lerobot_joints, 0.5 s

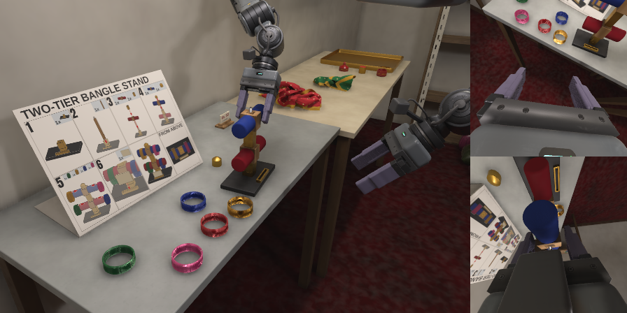R joints 59 31 -85 104 -44 -41 -81, 500 0 186, 46 36 -81, -61 79 0, 62. L joints -21 61 -4 113 -34 -8 -133, 431 321 162, 56 -45 -69, -64 -77 -1, 88. Torso joints 576. Base. Camera 960 745 532, -42 -77 -47, -88 48 1
{"right_j1.pos": 59.5, "right_j2.pos": 31.0, "right_j3.pos": -85.5, "right_j4.pos": 104.0, "right_j5.pos": -43.6, "right_j6.pos": -41.2, "right_j7.pos": -81.2, "right_grip.pos": 66, "left_j1.pos": -21.1, "left_j2.pos": 60.9, "left_j3.pos": -4.3, "left_j4.pos": 112.7, "left_j5.pos": -33.5, "left_j6.pos": -8.5, "left_j7.pos": -133.2, "left_grip.pos": 94, "t1.pos": 576.5, "forward.pos": 0.0, "left.pos": 0.0, "turn_left.pos": 0.0}

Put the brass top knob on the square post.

{"right_j1.pos": 62.5, "right_j2.pos": 35.9, "right_j3.pos": -81.3, "right_j4.pos": 112.4, "right_j5.pos": -55.0, "right_j6.pos": -40.0, "right_j7.pos": -71.2, "right_grip.pos": 66, "left_j1.pos": -21.0, "left_j2.pos": 60.8, "left_j3.pos": -4.3, "left_j4.pos": 112.7, "left_j5.pos": -33.5, "left_j6.pos": -8.5, "left_j7.pos": -133.2, "left_grip.pos": 94, "t1.pos": 576.5, "forward.pos": -0.2, "left.pos": 0.0, "turn_left.pos": 0.0}
